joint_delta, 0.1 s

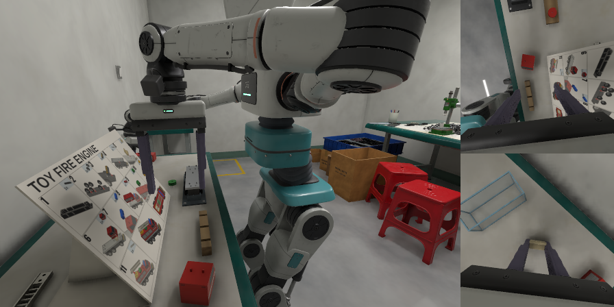R joints 72 27 -73 45 -104 74 -18, 656 -274 15, 16 11 -98, 56 -83 0, 39. L joints 119 71 -108 117 -77 95 -44, 380 330 202, 0 0 -100, 100 1 0, 90. Torso joints 356. Base. Camera 339 745 395, -16 -94 -30, -98 17 -1

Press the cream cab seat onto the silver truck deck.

R502502500503500503502461
